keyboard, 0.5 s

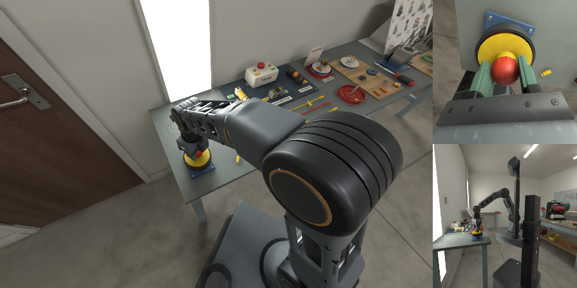R -71 529 303, 0 100 0, 60 0 80, 41. Base. Head 27 58. Camera 631, 0 85 53, 100 0 0

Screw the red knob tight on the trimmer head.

> z11
